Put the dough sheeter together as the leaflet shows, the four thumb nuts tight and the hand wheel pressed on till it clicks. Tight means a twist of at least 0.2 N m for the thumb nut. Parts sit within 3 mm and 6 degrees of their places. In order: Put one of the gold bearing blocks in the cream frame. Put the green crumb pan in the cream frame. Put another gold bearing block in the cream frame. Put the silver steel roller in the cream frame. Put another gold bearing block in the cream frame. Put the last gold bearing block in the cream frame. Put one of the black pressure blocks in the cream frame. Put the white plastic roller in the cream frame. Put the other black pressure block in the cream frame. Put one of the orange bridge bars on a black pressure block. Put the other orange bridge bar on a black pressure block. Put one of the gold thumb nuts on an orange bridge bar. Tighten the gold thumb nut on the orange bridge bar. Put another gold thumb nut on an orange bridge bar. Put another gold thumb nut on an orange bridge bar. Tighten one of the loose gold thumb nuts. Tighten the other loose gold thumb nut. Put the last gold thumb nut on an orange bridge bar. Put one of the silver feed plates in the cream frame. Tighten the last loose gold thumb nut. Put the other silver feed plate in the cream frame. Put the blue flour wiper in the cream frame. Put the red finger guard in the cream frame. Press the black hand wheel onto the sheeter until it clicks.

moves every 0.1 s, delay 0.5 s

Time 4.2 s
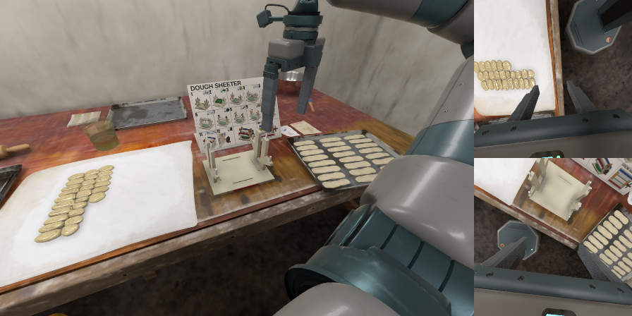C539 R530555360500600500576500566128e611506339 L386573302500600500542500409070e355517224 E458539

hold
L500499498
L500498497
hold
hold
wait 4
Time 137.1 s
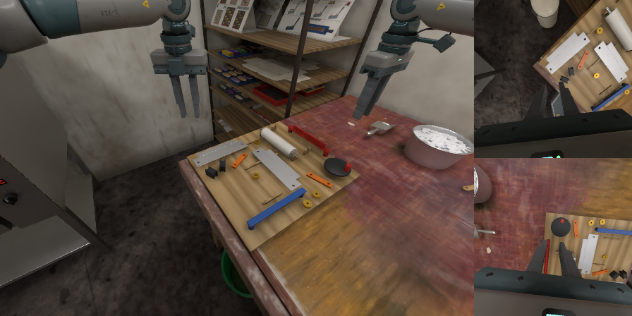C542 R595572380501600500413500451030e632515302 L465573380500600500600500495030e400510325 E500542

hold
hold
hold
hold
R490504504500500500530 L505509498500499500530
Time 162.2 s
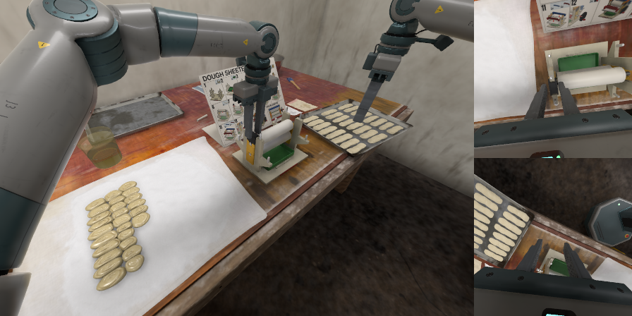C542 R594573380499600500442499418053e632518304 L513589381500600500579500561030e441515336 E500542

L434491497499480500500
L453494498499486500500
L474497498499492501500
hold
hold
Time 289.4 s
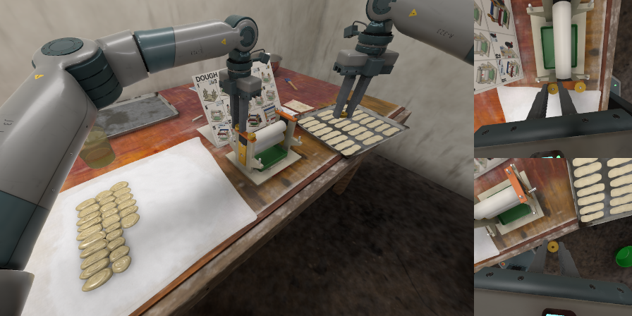C542 R580573379500600500600500508026e628528312 L502588386500600500559500419024e430529340 E500542

L499498499500574500500
L499498499500573500500
L499498499501574500500
L499498499501574500500
L499498499501574500500
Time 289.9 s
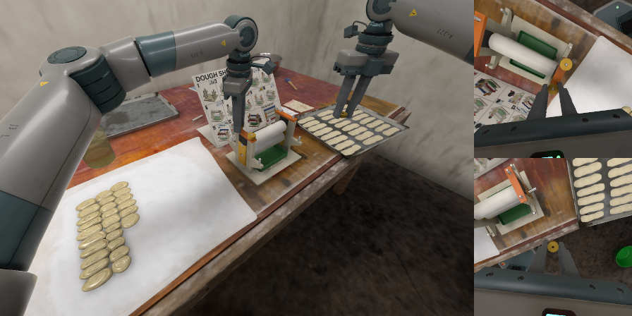C542 R580573379500600500600500508026e628528312 L502588386500600500459500409024e430532340 E500542

L499498499501574500500
L499498499501570500514
L499498499501549500510
L499499499500522500500
L499500498500484500500
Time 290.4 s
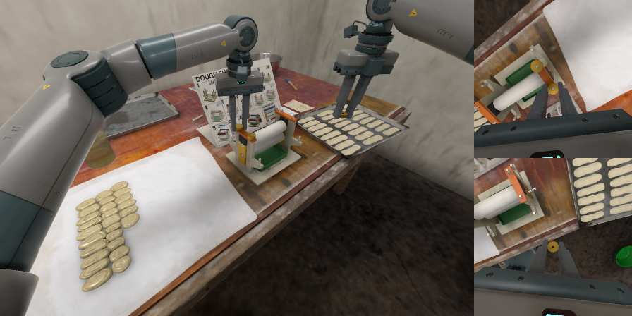C542 R580573379500600500600500508026e628528312 L502588386500600500401500490024e430534341 E500542

L499500499500455500500
L499499499500436500500
L499498499500429500500
L499498498500427500500
L499499498500426500500
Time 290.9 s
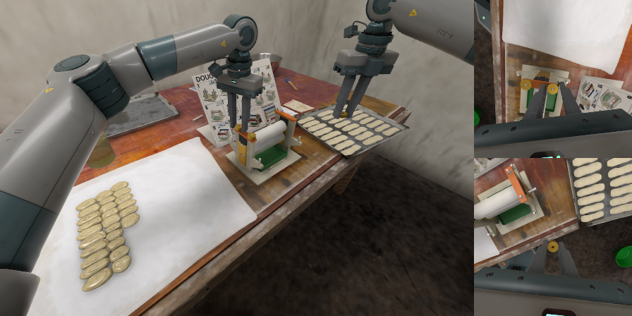C542 R580572379500600500600500509026e628528312 L502588386500600500418500557034e430535341 E500542

L499499498500426499500e500495499
L499499499500426499500
L499499499500427499500
L499499499500427499500
L499499499500426500500
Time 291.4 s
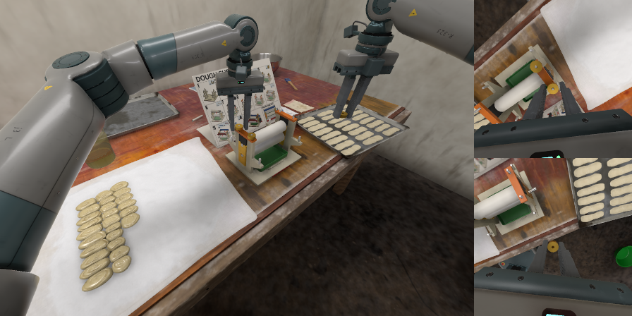C542 R580573379500600500600500508026e628528312 L502588386500600500404500472034e430534341 E500542

L499499499500426500500
L499499499500426500500e503492498
L499499498500426499500
L499499498500426499500
L499499499500426499500
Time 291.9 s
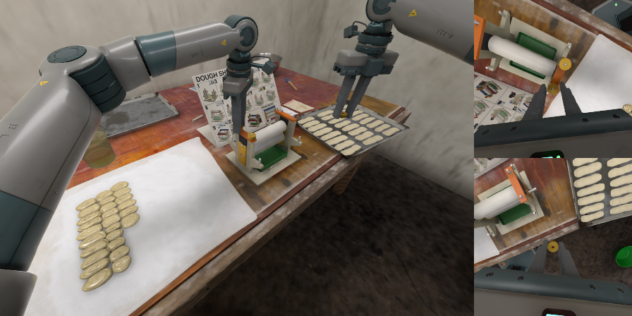C542 R580573379500600500600500509026e628528312 L502588386500600500476500403034e430532340 E500542

L499499499500427500500
L499499499500427500500
L499499499500427500500
L499498499500426500500
L499498499500426500500
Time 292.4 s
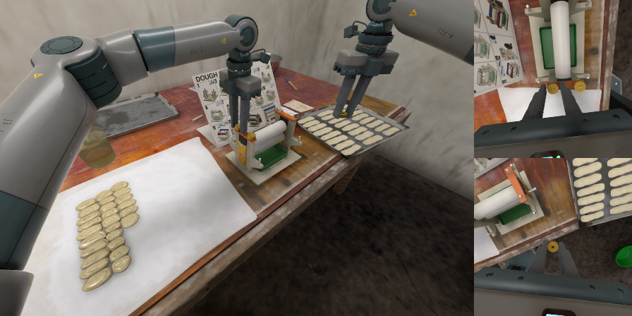C542 R580572379500600500600500508026e628528312 L502588386500600500572500431034e430528340 E500542

L499499498500426500500
L499499498500426499500e503488497
L499499499500426500500
L499498499500426500500
L499499499500431500466
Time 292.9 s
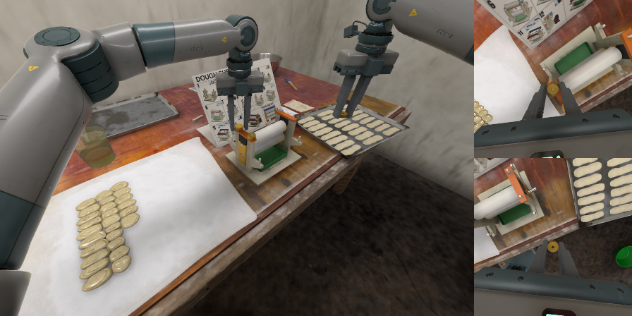C542 R580572379500600500600500508026e628528312 L502588386500600500596500528034e430525339 E500542

L499499499500451500500
L499499499500475499500
hold
hold
hold
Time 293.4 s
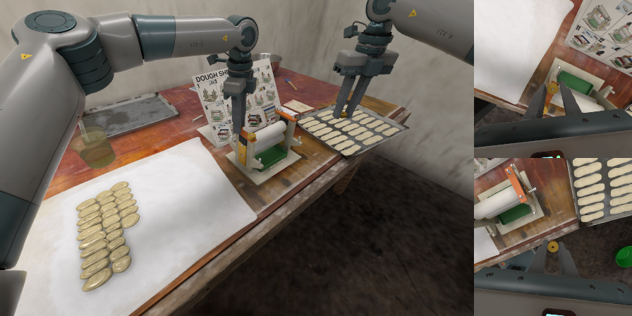C542 R580573379500600500600500509026e628528312 L502588386500600500524500597029e431520337 E500542

hold
hold
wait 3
L499499499500523500500
L499499499501546500500
L499499499501565500500
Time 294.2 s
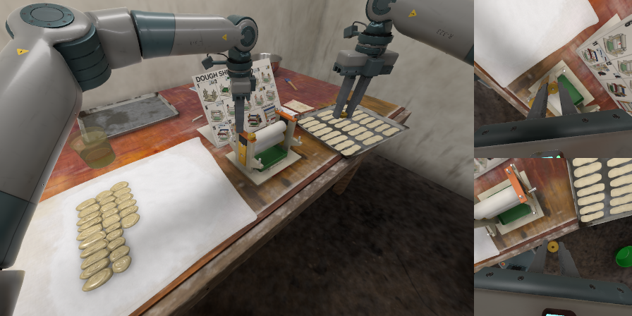C542 R580573379500600500600500508026e628528312 L502588386501600500493500600025e431518337 E500542

L499499499501572500500
L499499499501573500500
L499499499501574500500
L499499499501574500500
L500499500501574500500
L500499500501574500500
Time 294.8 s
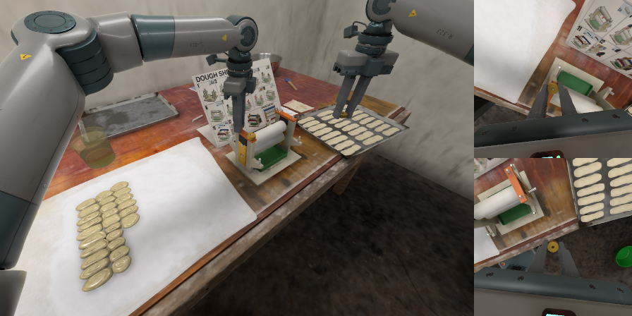C542 R580573379500600500600500509026e628528312 L502588386500600500541500591024e431520337 E500542

L500499500501574500500
L500499500501574500500
L500499500501572500500
L500499500501563500500
L500499499501552500500
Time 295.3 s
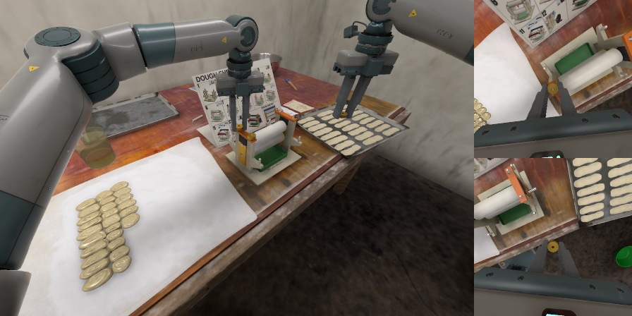C542 R580573379500600500600500509026e628528312 L502588386500600500599500510024e430525339 E500542

L500499499500544500500
L500499499500541500500
L500499499500540500500
L500499499500540500500
L500499499500540500500
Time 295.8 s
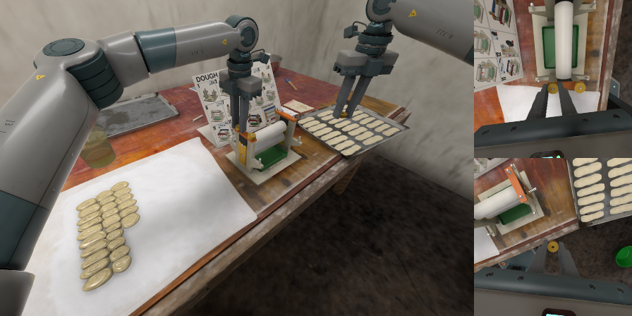C542 R580573379500600500600500509026e628528312 L502588386500600500563500422024e430529340 E500542

L500499499500540499500
L500499499500539500500
L500498499500539500500
L500498499500539500500
L500498499500540500500
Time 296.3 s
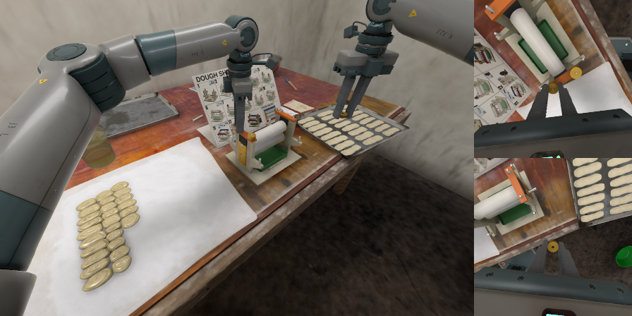C542 R580573379500600500600500508026e628528312 L502588386500600500510500400024e430531340 E500542

L500498499500540500500
L500498499500540500500
L500498499500540500500
L500498499500540500500
L500498499500540499500
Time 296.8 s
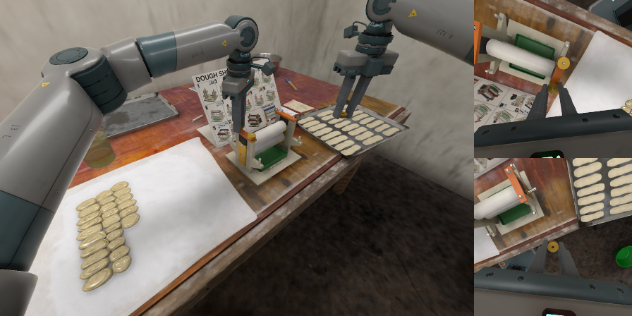C542 R580573379500600500600500508026e628528312 L502588386500600500455500411024e430532341 E500542

L500498499500539499500
L500498499501532499500
L499499499500499500500
hold
hold
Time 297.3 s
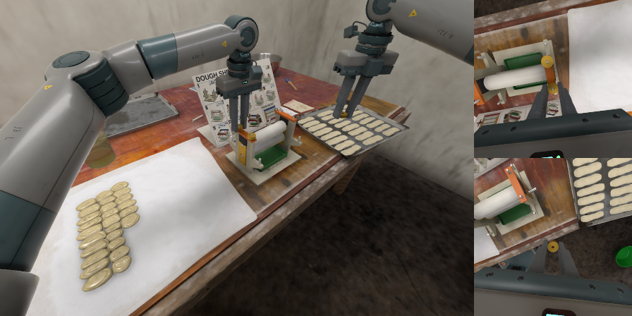C542 R580573379500600500600500508026e628528312 L502588386500600500415500448024e430534341 E500542

hold
hold
R492499504 L499499498500498500514
R484501511 L499499498500498500511
R471502522
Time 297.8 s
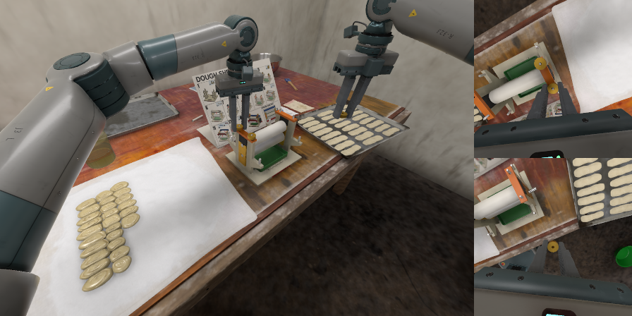C542 R580573379500600500600500509026e628528312 L502588386500600500407500464024e430534341 E500542

R460504531 L498498499
R452505537 L498490499
R449506540 L497481499
R450508540 L491470498500497500500
R454512536 L482465497500492500500
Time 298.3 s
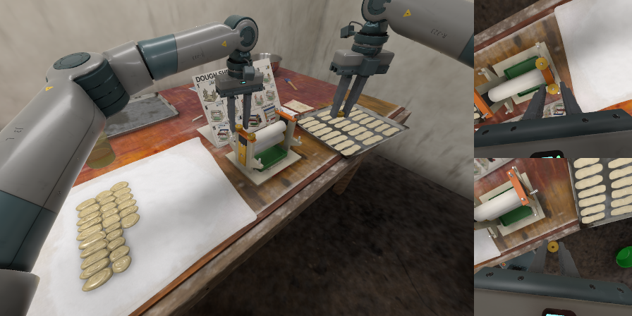C542 R577573381499600500600501508026e626528314 L502588386500600500408500462035e430534341 E500542

R465517527 L466471496500480500500e475479492
R478519516 L452481495500469499500e459480489
R490514506 L438491494500460500500e446486486
R496507501501501500500 L431494493500457500500e442491484
L428495493500455500500
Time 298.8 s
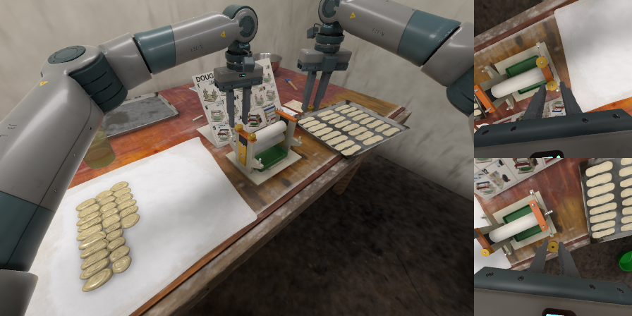C542 R559576397500600499600501509026e607528327 L500582386500600500408500460035e431532340 E500542

L427496493500455500500
L426496493500455500500
L426496493499455500500
R500499499 L427496492499454500500
L427496492499454500500
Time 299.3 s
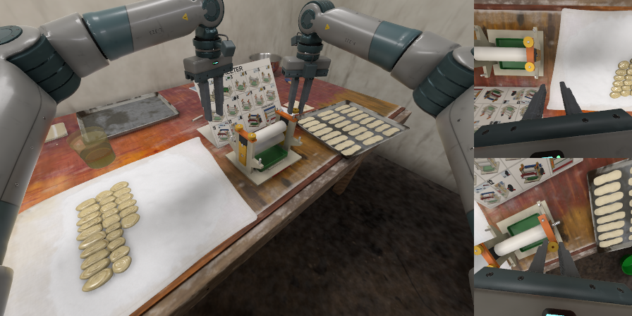C542 R551582403500600500600500508026e597531332 L479575384500600500436500423035e414524336 E500542

L427495492500454500500e455500471
L427495493500455500500e459499471
L427495493500455501500e462499470
L430496493500457501500
L439496494500462501500
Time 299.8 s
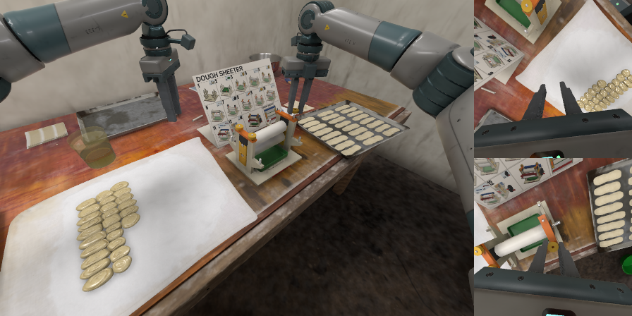C542 R552582403500600500600500508026e597531332 L449574382501600500496500400035e390524326 E500542

L453497495500470500500
L471498496500482500500
hold
hold
hold
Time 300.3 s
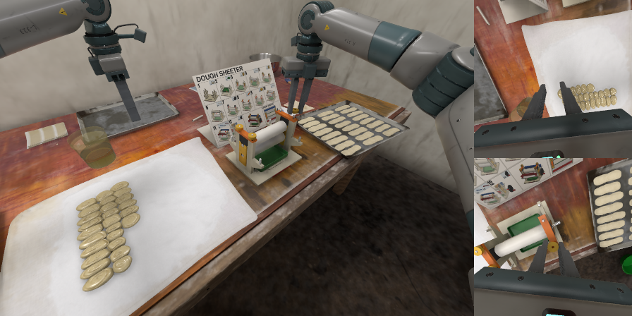C542 R552582403500600500600500508026e598531332 L420573380500600500557500418035e372523313 E500542

hold
hold
hold
hold
R502499499 L502498499
R503499499
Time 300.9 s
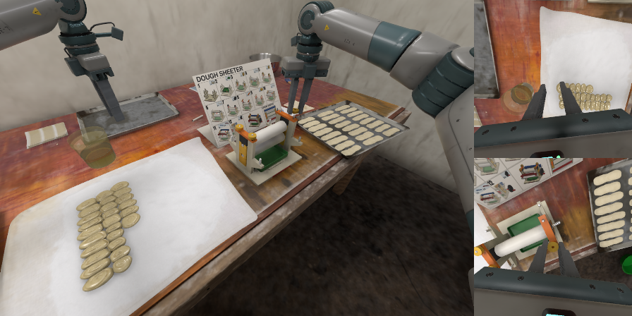C542 R552582403500600500600500508026e597531332 L410573379501600500573500431035e365524308 E500542

hold
hold
L501499499
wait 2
R500500498
R501502499
R501504499
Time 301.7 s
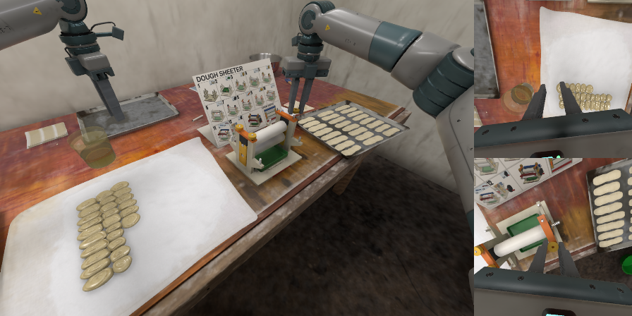C542 R552582403500600500600500508026e598531332 L410572379500600500573500431035e366524308 E500542

R501505499
R501506499
R500506498
R501506498
R501506499
R501506499
R500505499
R500504498
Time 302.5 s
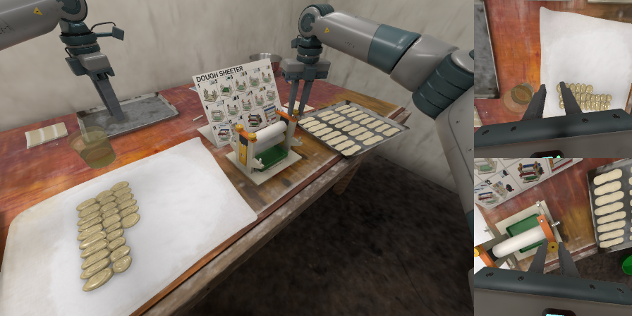C542 R552584403500600500600500508026e598532332 L410572379500600500573500431035e366524308 E500542

hold
hold
hold
R501501498
R501502498500504500500
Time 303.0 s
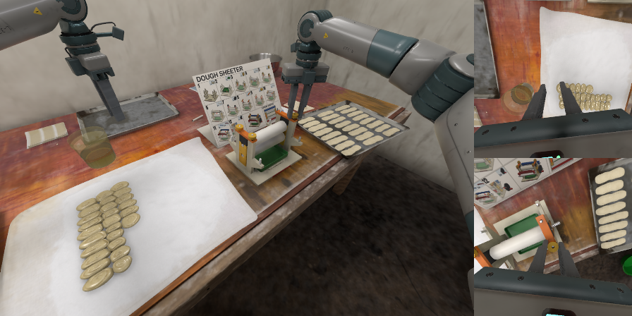C542 R552587403500600500600500508026e599533332 L410572379500600500573500431035e366524308 E500542

R501502498500523500500
R501502498500546500500
R501502498500564500500e496498502
R501502498499571500500
R501502498500574500500
R501502498500574500500
R501502498500575500500e497496500
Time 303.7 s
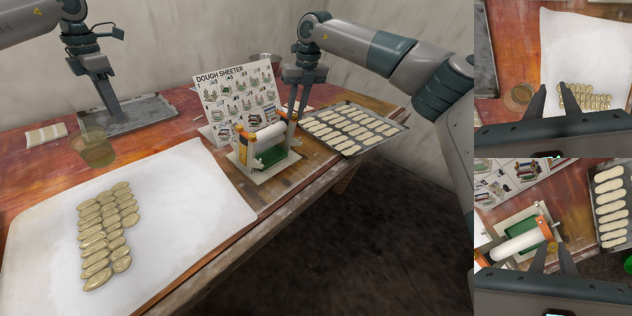C542 R552587403500600500600500502026e599533333 L410572379500600500573500431035e366524308 E500542

R501502498500574500500
R501502498500574500500
R501502498500574500500
R501502498500575500500
R501502498500575500500
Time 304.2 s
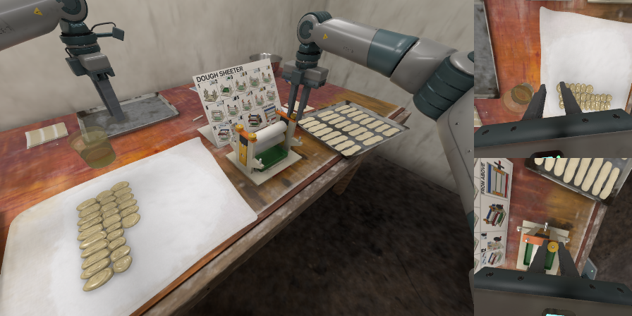C542 R552587403500600500559500419026e599532332 L410573379500600500573500431035e366524308 E500542

R501501498500575500500
R501501498500574500500e496495500
R501501498500574500500
R501501498500574500500
R501501498500575500500
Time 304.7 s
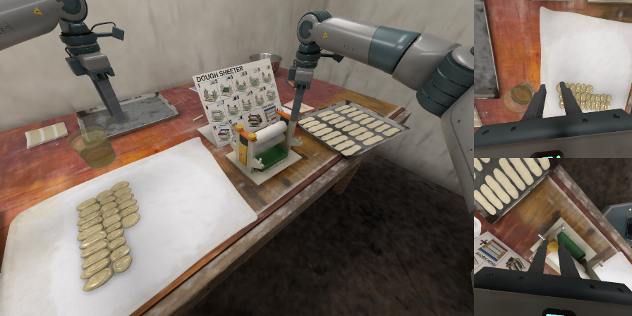C542 R552587403500600500460500408026e598530332 L410572379500600500573500431035e366524308 E500542

R501501498500575500500
R501501498500575500500
R501501498500574500500
R501501498500574500500e495493500
R501501498500574500500
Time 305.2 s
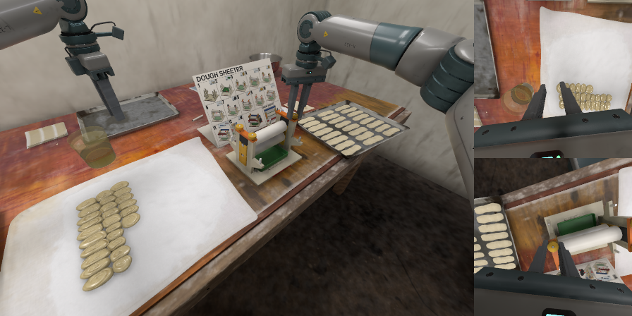C542 R552587403500600500401500489026e598527331 L410572379500600500573500431035e366524308 E500542

R501501498500574500500
R501501498500574500500
R501501498500574500500
R501501498500571500514
R501501498500550500508
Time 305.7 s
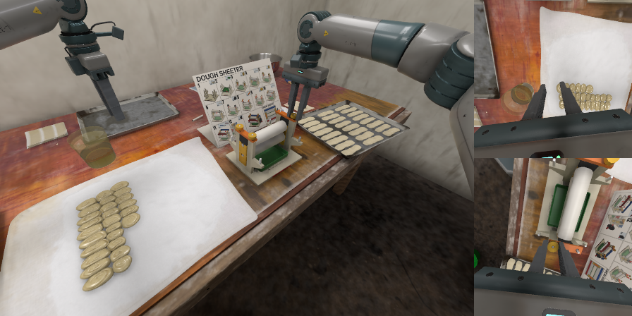C542 R552587403500600500441500581026e598524331 L410572379500600500573500431035e366524308 E500542

R501500499500522500500
R500499499500484500500
R500499498500455500500
R500499498500436500500
R501499499500429500500
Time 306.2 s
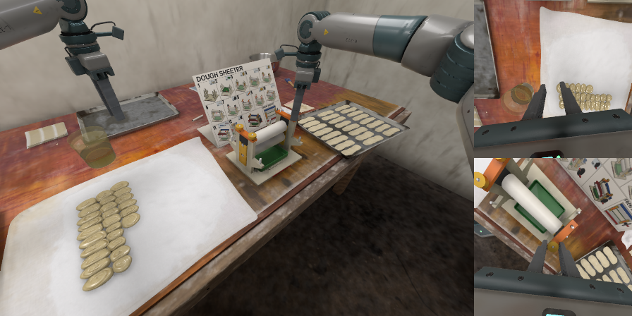C542 R552587403500600500540500592040e597521330 L410572379500600500573500431035e366524308 E500542

R501499499500427500500e498508504
R501500499500427500500
R501499499500426500500
R501499498500426500500
R501499498500426500500
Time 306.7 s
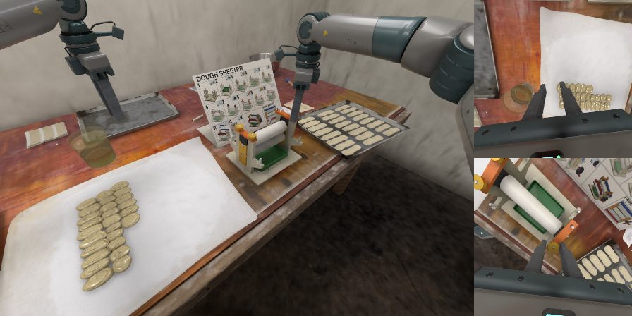C542 R552587403500600500523500597034e597522330 L410572379500600500573500431035e366524308 E500542

R500499499500426501500
R500499499500426501500
R501499499500427500500
R501500499500427500500
R501500499500427500500
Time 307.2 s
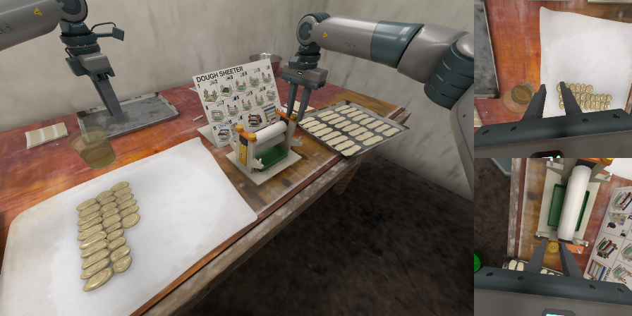C542 R552588403500600500428500569034e598525331 L410573379500600500573500431035e366524308 E500542

R500499499500426500500e497506502
R500499498500426500500
R500499498500426501500
R501499498500426501500
R501500499500426500500
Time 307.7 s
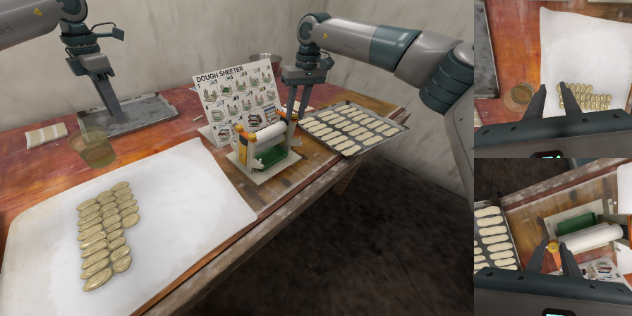C542 R552588403500600500404500472034e598529331 L410573379500600500573500431035e366524308 E500542

R501499499500426500500
R501499499500427500500
R501499499500427500500e496503502
R501499499500427500500
R501500499500426500500
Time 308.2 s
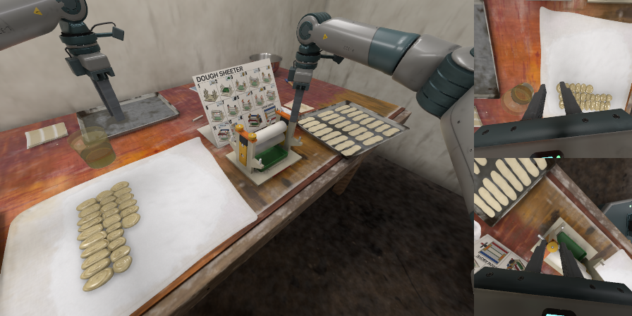C542 R552588403500600500476500403034e599531332 L410573379500600500573500431035e366524308 E500542

R500499498500426500500
R500500498500430500466
R500499499500451500500
R501499499
R501499499500492500500
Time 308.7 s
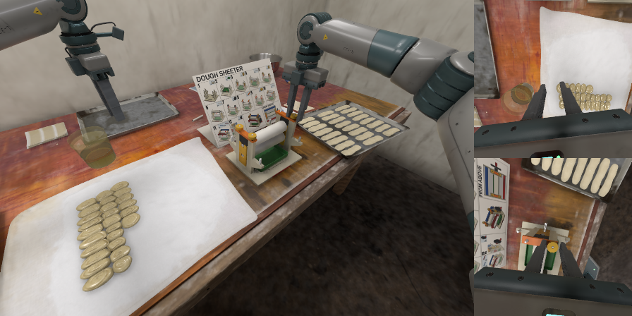C542 R552588403500600500572500430034e599532332 L410572379500600500573500431035e366524308 E500542

hold
hold
hold
hold
R501499499500524500500
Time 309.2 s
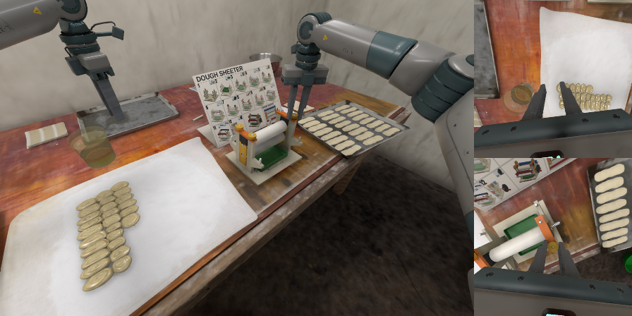C542 R552588403500600500600500507026e599534333 L410572379500600500573500431035e366524308 E500542

R501499499500547500500
R501499499500566500500
R501499499500571500500
R501499499500573500500e496494501
R501499499500574500500
R501499499500574500500
R501499499500574500500
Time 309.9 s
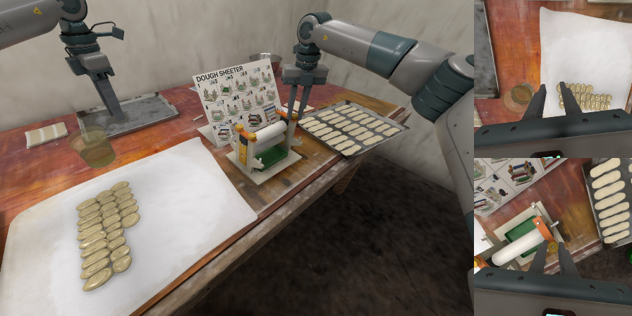C542 R552588403500600500599500487026e599533333 L410572379500600500573500431035e366524308 E500542

R502499498500574500500
R502499498500574500500
R502499498499574500500
R502499498499574500500
R501499498499574500500e494494500
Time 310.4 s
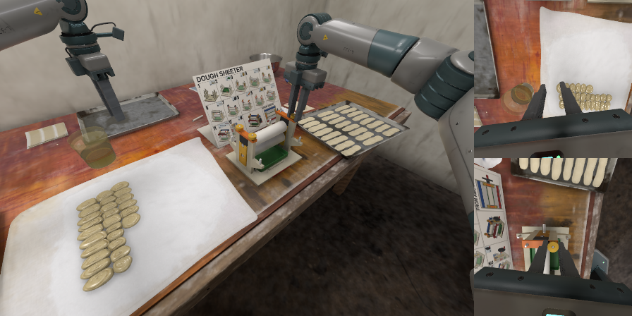C542 R552588403500600500541500409026e599532332 L410573379500600500573500431035e366524308 E500542

R501499498500574500500
R501499497500574500500
R501499497500573500500
R501499497499573500500
R501499497499574500500
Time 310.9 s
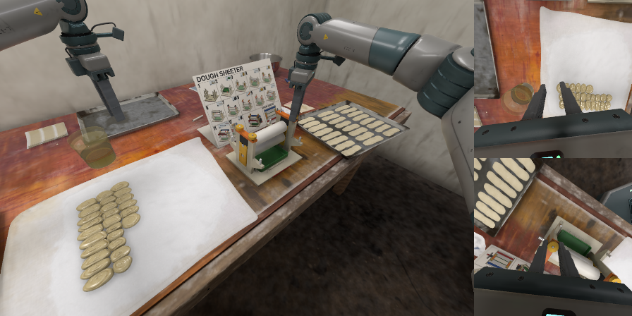C542 R552588403500600500441500419026e599530332 L410573379500600500573500431035e366524308 E500542

R501498497499574500500
R501498497500574500500
R500498497500574500500
R500498497500574500500e494492500
R500498497500574500500
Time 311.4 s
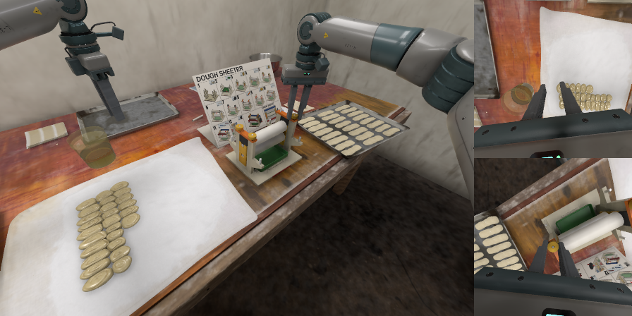C542 R552588403500600501401500510026e599527331 L410572379500600500573500431035e366524308 E500542

R500498498499574500500
R500498498499574500500
R500498498499569500514
R500498498500549500509
R501499498500522500500
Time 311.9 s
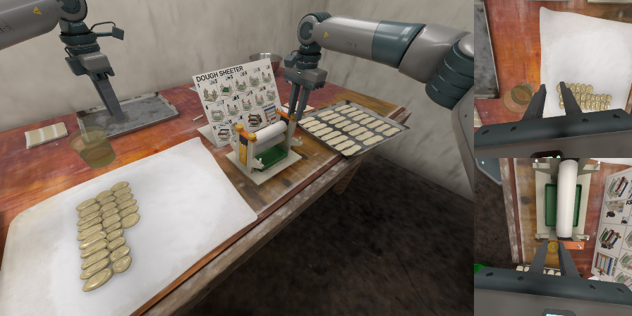C542 R552588403500600500460500591026e598524330 L410572379500600500573500431035e366524308 E500542

R501500499500485500500
R501499499500455500500
R500499499500436500500
R501499498500429500500
R500500498500427500500e497507504
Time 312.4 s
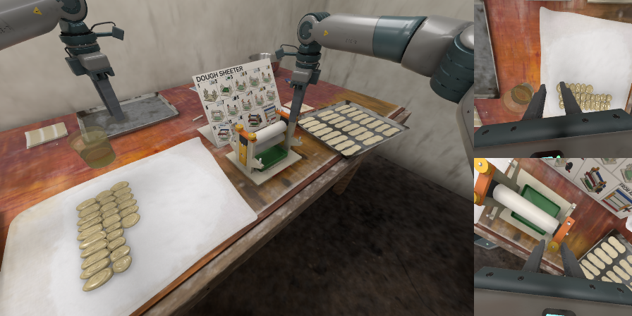C542 R552587403500600500553500585040e597521330 L410572379500600500573500431035e366524308 E500542

R501500499500426500500
R500499499500426500500
R501499499500426500500
R501499499500426500500
R501500499500426500500
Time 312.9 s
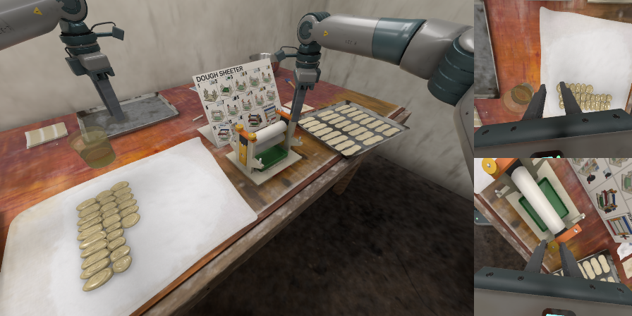C542 R552587403500600500503500600035e598523330 L410572379500600500573500431035e366524308 E500542

R500499498500426501500
R501499498500427501500
R500499498500427501500
R501499499500427500500
R501499499500426500500
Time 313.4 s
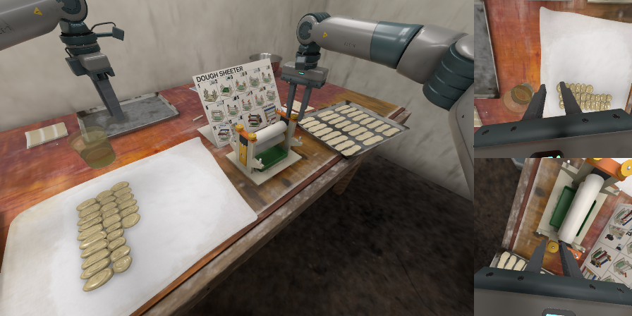C542 R552588403500600500415500553035e598526331 L410573379500600500573500431035e366524308 E500542

R501499499500426500500e497505502
R500500499500426501500
R501500499500426501500
R501499499500426500500
R501499499500426500500
